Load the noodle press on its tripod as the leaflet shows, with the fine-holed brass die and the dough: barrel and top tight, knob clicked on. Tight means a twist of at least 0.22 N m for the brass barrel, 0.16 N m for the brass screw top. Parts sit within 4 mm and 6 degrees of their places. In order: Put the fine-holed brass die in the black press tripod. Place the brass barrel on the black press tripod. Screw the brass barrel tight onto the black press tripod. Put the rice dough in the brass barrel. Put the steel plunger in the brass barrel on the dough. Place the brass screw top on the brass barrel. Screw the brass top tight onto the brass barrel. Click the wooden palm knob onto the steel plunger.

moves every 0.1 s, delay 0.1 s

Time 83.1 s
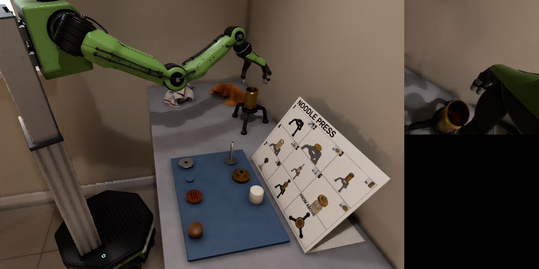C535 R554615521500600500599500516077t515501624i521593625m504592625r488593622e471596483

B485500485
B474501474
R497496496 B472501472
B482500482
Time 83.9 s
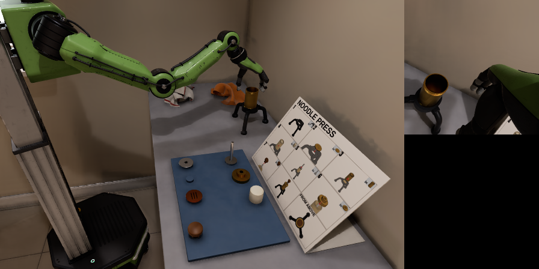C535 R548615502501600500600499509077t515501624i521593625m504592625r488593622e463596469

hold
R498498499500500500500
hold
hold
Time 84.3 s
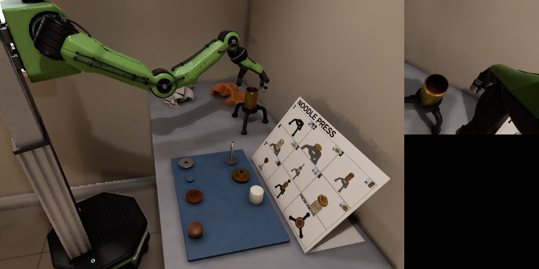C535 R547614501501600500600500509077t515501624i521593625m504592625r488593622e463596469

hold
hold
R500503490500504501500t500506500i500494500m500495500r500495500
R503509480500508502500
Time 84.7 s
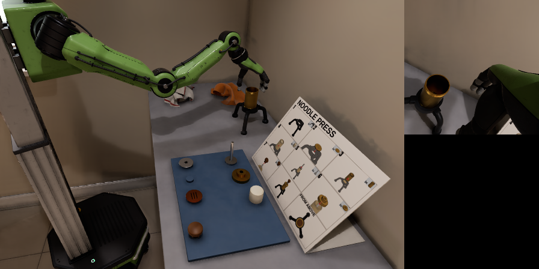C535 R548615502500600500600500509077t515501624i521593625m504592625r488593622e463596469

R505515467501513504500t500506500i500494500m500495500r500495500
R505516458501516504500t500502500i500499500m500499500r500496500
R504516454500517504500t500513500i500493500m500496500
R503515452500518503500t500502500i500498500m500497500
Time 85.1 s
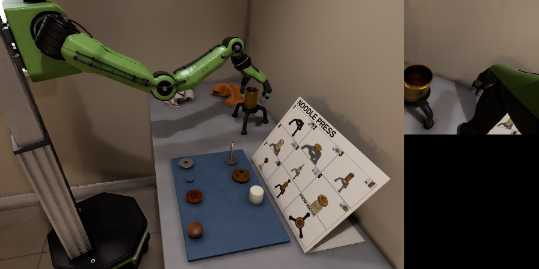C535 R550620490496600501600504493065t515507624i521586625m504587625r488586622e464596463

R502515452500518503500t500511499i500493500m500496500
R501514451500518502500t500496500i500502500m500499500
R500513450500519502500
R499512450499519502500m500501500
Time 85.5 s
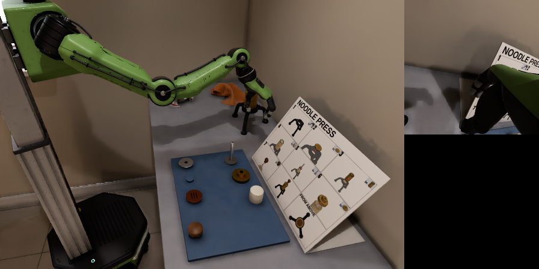C535 R551626470492600503594509467052t515516624i521581625m504583625r488585622e464596453

R498511451499518501500
R497509450499518500500
R495509450498518500500t500499500
R494508449498518500500
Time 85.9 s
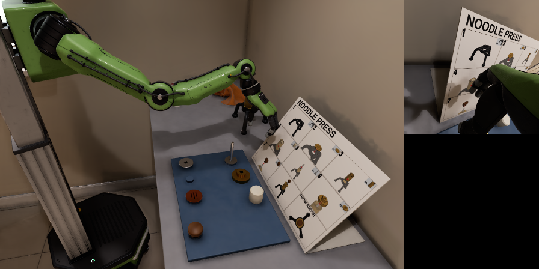C535 R551631450491600505582510443059t515510624i521584625m504584625r488585622e464596444

R493507450498518499500
R492507449498519499500
R491507449498519498500
R491506450497518497500
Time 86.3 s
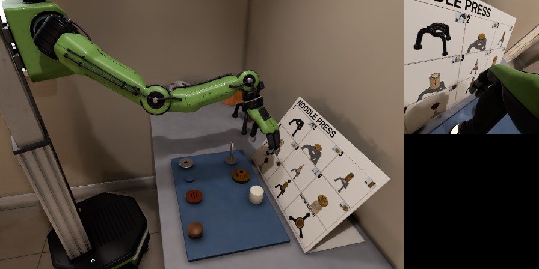C535 R549634428493600504564508423060t515509624i521584625m504584625r488585622e463594435

R489506451497517497500
R489506454497515498500
R490506463497512498500
R493505473498509498500
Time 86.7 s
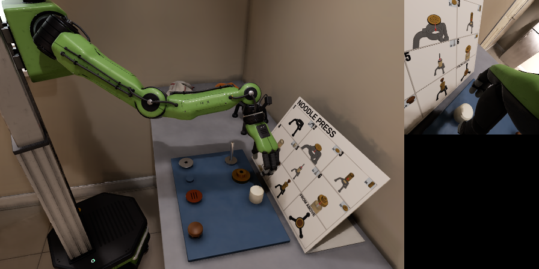C535 R546637408498600502543503410060t515509624i521584625m504584625r488585622e462593426

R496503486
R497501495499502500500
hold
hold
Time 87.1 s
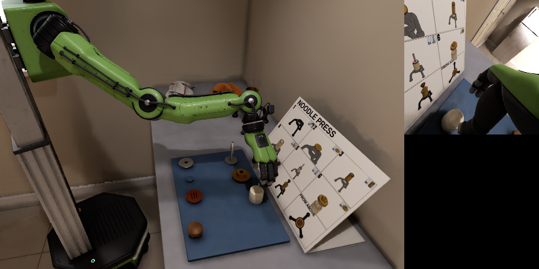C535 R545638400499600500535500406060t515509624i521584625m504584625r488585622e461592423

hold
hold
R501500501
hold
hold
R500500501500500500500
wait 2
R500510501500498500500
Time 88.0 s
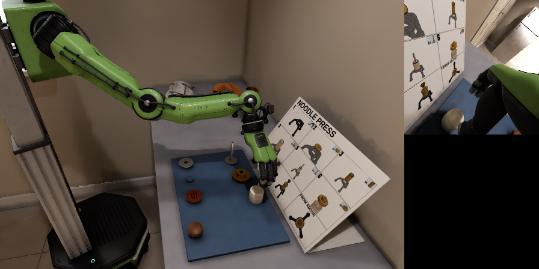C535 R545639400500600500535500406060t515509624i521584625m504584625r488585622e461592423

R500521502500497500500
R500530502500495500500
R500531501500494499500
R500527501500495499500
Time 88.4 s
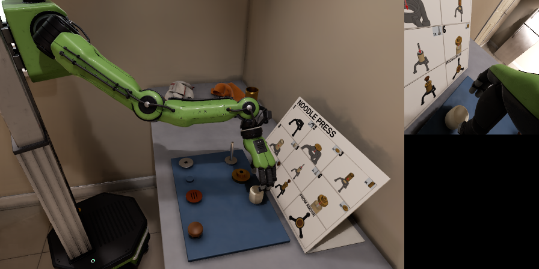C535 R545646401499600500539500408060t515509624i521584625m504584625r488585622e460594425

R500521501500495500500
R500515501500496500500
R500511501500497500500
R500506500
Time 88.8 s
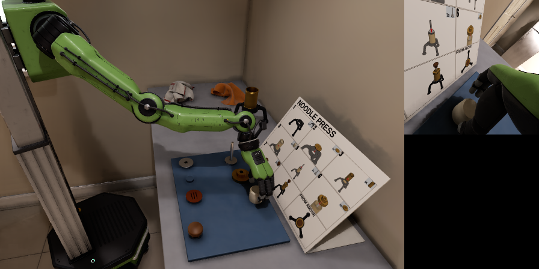C535 R545655401500600500546500411060t515509624i521584625m504584625r488585622e459597426

hold
hold
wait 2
Rt500504500i500496500m500496500r500496500
Rt500505500i500495500m500495500r500495500
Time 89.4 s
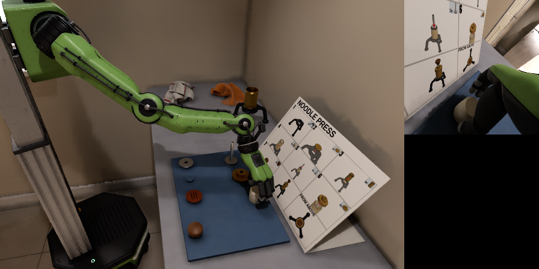C535 R545657401500600500547500412060t515509624i521584625m504584625r488585622e459597426

Rt500505500i500495500m500495500r500495500
Rt500504500i500495500m500495500r500495500
Rt500504500i500495500m500495500r500495500
Rt500504500i500495500m500495500r500495500
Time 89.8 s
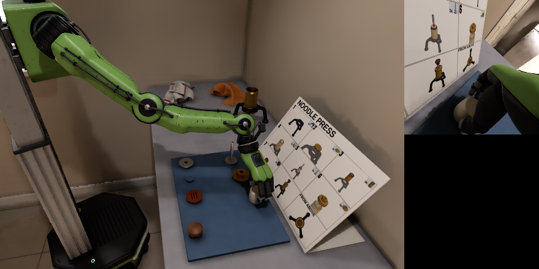C535 R545657401500600500547500412047t515515624i521577625m504577625r488578622e459597426

Rt500504500i500495500m500496500r500495500
Rt500504500i500495500m500496500r500495500
Rt500504500i500495500m499500500r500495500
Rt500499500i500498500m500501500r500495500
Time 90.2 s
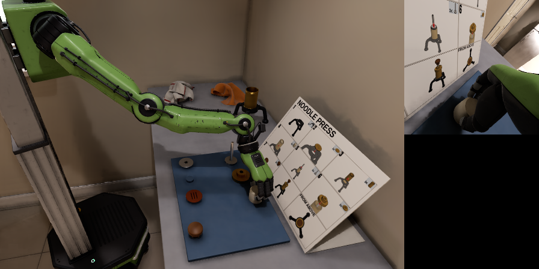C535 R545657401500600500547500412039t515519625i521572625m504573625r488572622e459597426

Rt500504499m500499499
Rt500507499i500497499m500498500
Rt500505499i500498499
Rt500505499i500497499m500498500r500499500
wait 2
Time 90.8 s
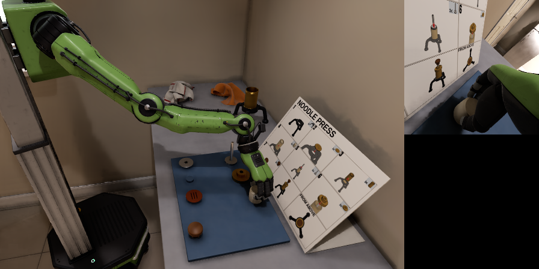C535 R545657401500600500547500412038t515520624i521571625m504573625r488567622e459597426

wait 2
R500499500
R500496500500501500500
R500491500500502500500
R500486500500503500500
R500482500500504500500
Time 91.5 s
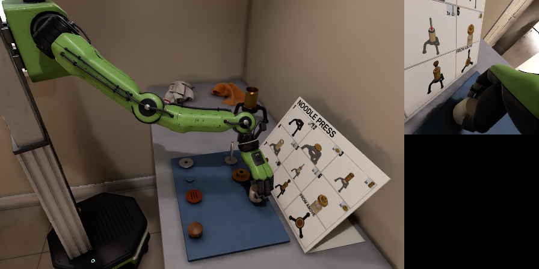C535 R545655401500600500545500411038t515520624i521571625m504573625r488567622e459597426

R500480500500504500500
R500481501500504500500t501506499m500497499
R500488500t501507499i500496499
R500495500
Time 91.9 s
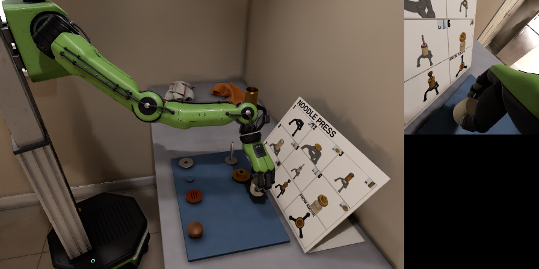C535 R545647401500600500540500408038t515520624i521571625m504573625r488567622e460595425

hold
Ri499496500
R500498502
R502492508501499501500
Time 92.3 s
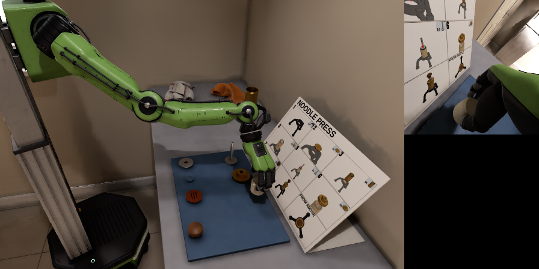C535 R545647401500600500540500408037t515520624i521571625m504573625r488567622e460595425

R504485516502497502500
R508481530503493503500
R510482542504488504500
R512485550504485504500
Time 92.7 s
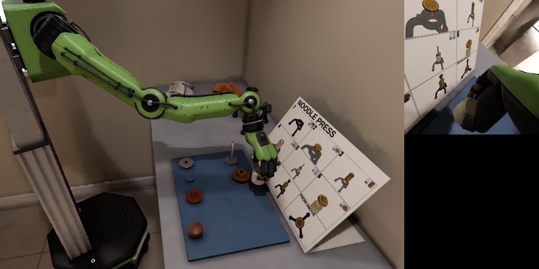C535 R547641410496600503546505411037t515520624i521571626m504573625r488567622e462593427

R512487551505483504500
R512488552504482504500
R511488552504481503500
R510487552504481502500
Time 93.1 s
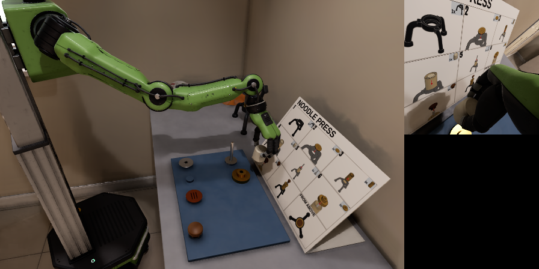C535 R551636432489599507566513426037t515520624i521571626m504573625r488567622e465592437

R510486552503481502500
R509486552503481501500
R508486551502482500500
R507485551502481499500
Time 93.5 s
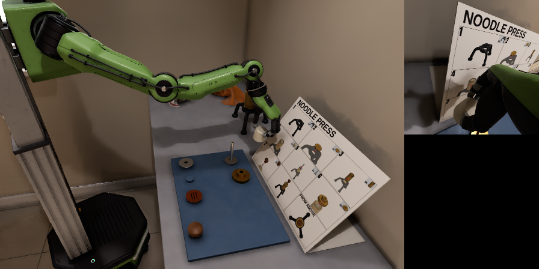C535 R554630453484598508583517447037t515520624i521571626m504573625r488567622e468589448

R507484550502481499500
R506483550501481499500
R504483550501481498500
R503482549500481497500
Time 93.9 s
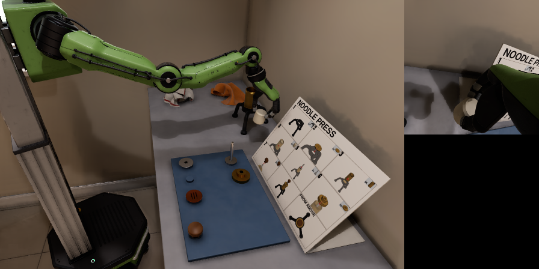C535 R556624474484599505595517472037t515520624i521571626m504573625r488567622e469586458

R502482548500481497500
R501481548500482497500
R500482549500482496500
R499482549499481495500
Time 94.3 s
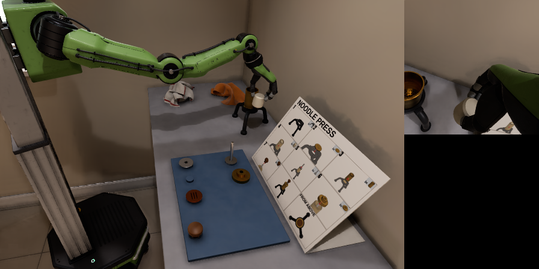C535 R556617494488599501599512499037t515520624i521571626m504573625r488567622e470582468

R498483548499481495500
R497484547499482495500t499507499i500496499m501497499
R496486545499483495500
R495491539499486495500
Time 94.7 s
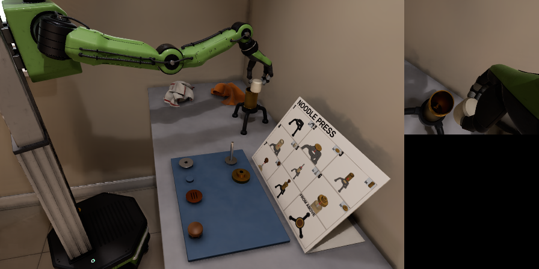C535 R555610513495600496597505525037t515520624i521571625m504573625r488567622e469577478

R496495530499489496500
R498498517500494498500
R500499506500498499500
R500500501
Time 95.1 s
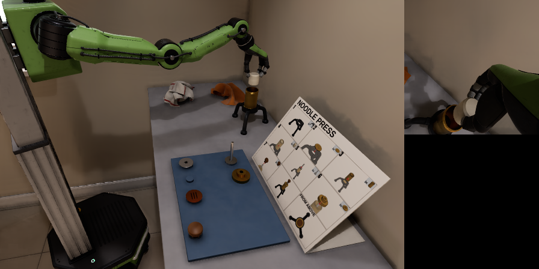C535 R554608523500600495593502538037t514520624i521570625m504573625r488567622e467575484

Rt501507499
R499500501
R499506501502502500500
R499513500503504500500
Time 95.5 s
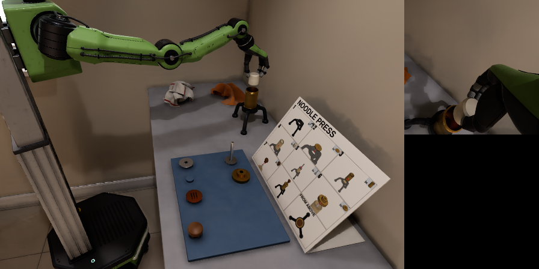C535 R554608523501600495593501538037t515520624i521570625m504573625r488567622e467575484

R499515499
R499514499
R500512500
R500512500
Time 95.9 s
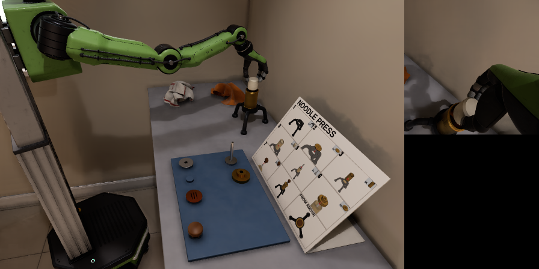C535 R554614523501600497594500534037t515520624i521570625m504573625r488567622e466579483

R499512500
R499512500
R500512500500501500500t502507499m500497499
R500511500
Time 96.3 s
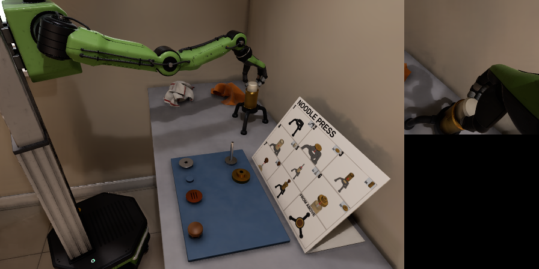C535 R554620523501600497594500534037t515520624i521570625m504573625r488567622e466581483

R500507500500500500500
hold
hold
hold
hold
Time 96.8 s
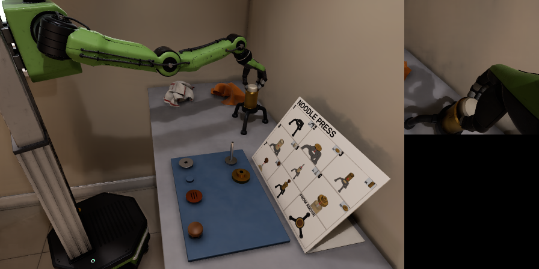C535 R554622523500600497594500534037t516520624i521571625m504573625r488567622e465581483

Rt500505500i500497500
R499498500t500502500i500499500m500499500
Rt500499500i500501500m500501500r500501500
R500498500t500498500i500502500m500502500r500503500
R500498500t500497500i500503500m500504500r500504500
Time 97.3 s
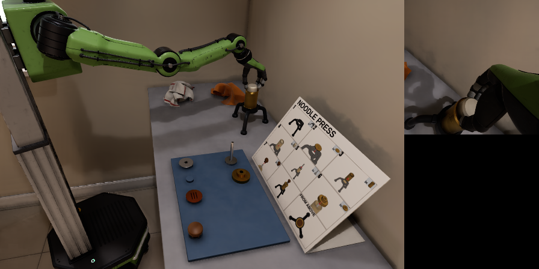C535 R553622523501600497594500534039t516519624i521571626m504573625r488567622e465581483

R500496500t500492500i500510500m500508500r500513500
R500489500i500511500m500508500r500514500
R500482500501501500500t499495500r500511500
R500479500502502500500i500503500
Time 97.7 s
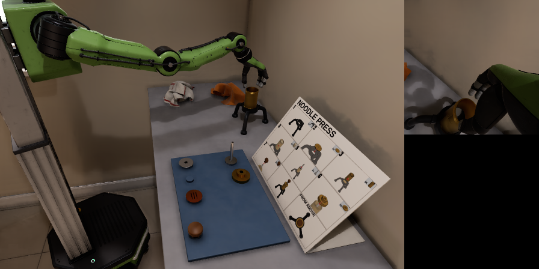C535 R554620523500600497594501534054t516512624i521580626m504581625r488579622e466580483

R499481499502503500500
R500487499
hold
hold
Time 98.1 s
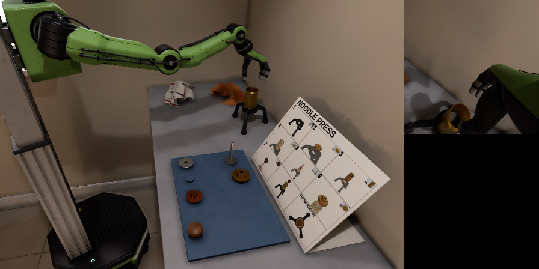C535 R553612523501600500595500531058t515510624i521583626m504583625r488584622e466579483

hold
hold
R499504489501505502500t500505500i500496500m500496500r500496500
R498509477501510503500t500512500i500489500m500489500r500489500
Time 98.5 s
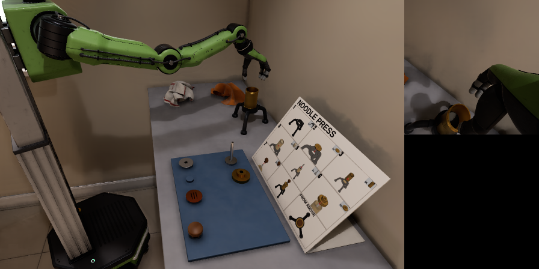C535 R554612523500600500595500531058t515510624i521583626m504583625r488584622e466579483

R498514464501514504500t501512499i500494500m500497500r500495500
R497515457501516504500t500501500m500499500r500498500
R494514453501518504500t500501500i500497500m500499500r500497500
R492513453501518504500t501518496i500486497m500492499
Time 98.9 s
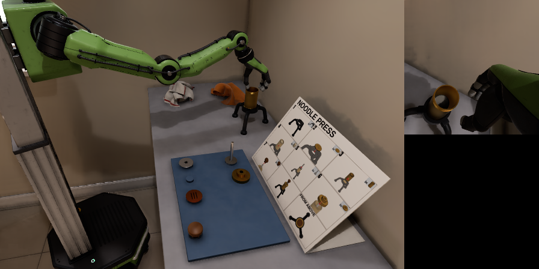C535 R553618508495600502599505510043t515519624i521576626m504577625r488577622e466586476

R490512453500519503500t500502500i500497500m500498500
R488511453500519503500t500507499i500496499m500497500
R485510453499519502500t499492502i500505501m500500501r500499500
R483509453499519502500
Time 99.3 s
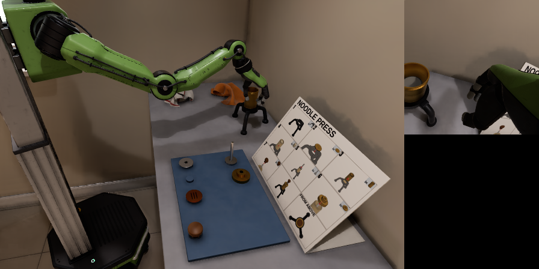C535 R549623488492600505598509483028t515527623i521568625m504572625r488573622e464595464

R481508454498519501500
R480506455498518500500
R478505457497518499500
R476504458497518499500
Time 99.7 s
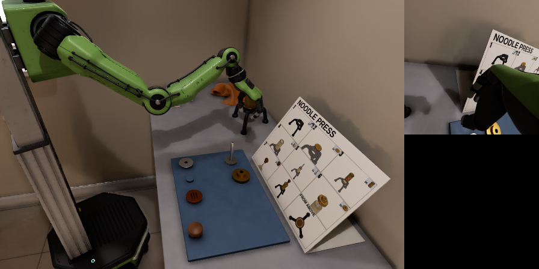C535 R541626469493600505590509457035t515522625i521572625m504572626r488572622e460603451

R474504459497518498500
R473503462496517497500
R476504469497514497500
R482504477497511498500
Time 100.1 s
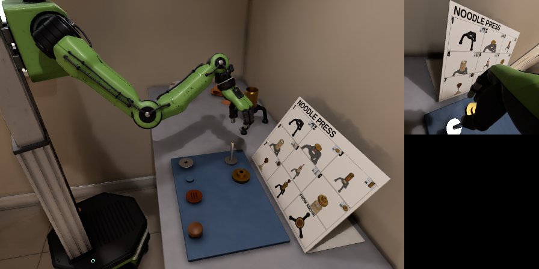C535 R531627453498600502576502436035t515522625i521572625m504572626r488572622e454608436

R490503488
R496501496499502500500
hold
hold
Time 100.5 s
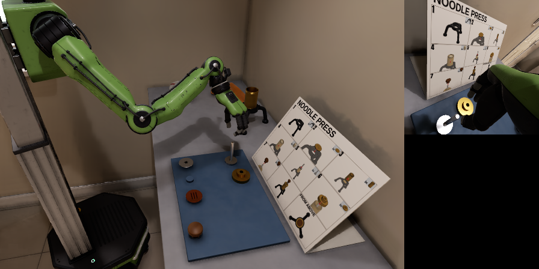C535 R528628448500600500571500430035t515522625i521572625m504572626r488572622e451609430

R500511500500499500500
R501523499500498500500
R500533500500497500500
R500534500500496500500
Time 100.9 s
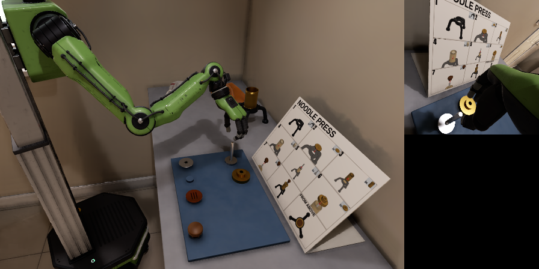C535 R528634448500600500573500431035t515522625i521572625m504572626r488572622e449611430

R500529500500495500500
R500523500500496500500
R499516501500497500500
R499512501500498500500
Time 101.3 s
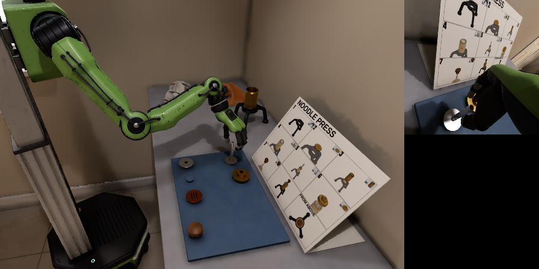C535 R528646448499600500577500436035t515522625i521572625m504572626r488572622e445614429

R500506500
hold
hold
Rt500506500i500496500m500495500r500495500
Rt500507500
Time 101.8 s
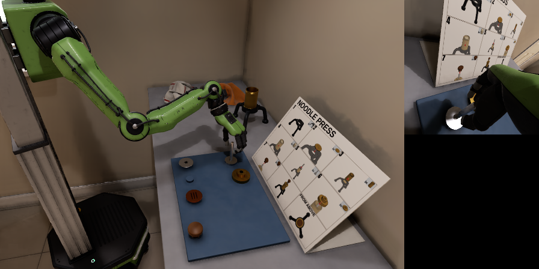C535 R528648448500600500577500437035t515522625i521572625m504572626r488572622e444615429

Ri500495500m500494500r500494500
Rt500505500i500495500m500494500r500494500
Rt500505500i500495500m500494500r500494500
R500500501t500505500i500495500m500494500r500494500
